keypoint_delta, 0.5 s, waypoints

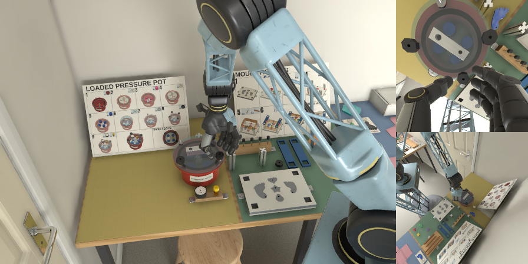R 39 812 885, 1 100 0, 78 0 63, 40, tips 0 -32 176, 30 30 178, 0 31 178, -30 30 178. Camera 974, -3 64 77, 100 4 0

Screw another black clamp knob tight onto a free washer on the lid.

R503500499554500482446501517t500500500i500500499m500500500r500500500
